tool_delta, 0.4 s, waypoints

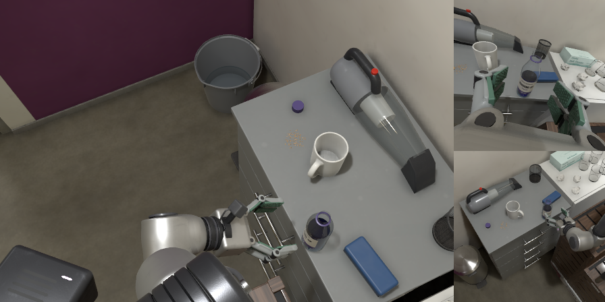R 73 940 286, 87 45 20, 22 1 -98, 86. Camera 1097, -3 90 44, 100 4 0

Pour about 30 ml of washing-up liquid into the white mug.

R498501514500499501500
